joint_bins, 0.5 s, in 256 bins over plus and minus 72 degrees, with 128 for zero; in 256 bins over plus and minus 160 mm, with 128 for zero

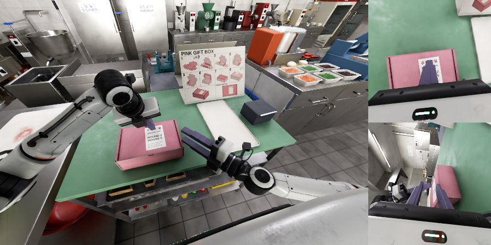R joints -2 60 -45 137 125 28 5, 424 -104 111, 83 56 -6, -7 0 -100, 42. L joints 65 17 -59 103 51 -100 69, 512 15 103, 37 -17 -91, -3 -98 17, 0. Torso joints 357. Base. Head -15 46. Camera 148 -22 477, 67 -19 -72, -27 -96 0

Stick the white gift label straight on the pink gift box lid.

105 142 166 112 63 113 209 99 124 131 125 136 126 129 133 0 129 128 128 128 128 128
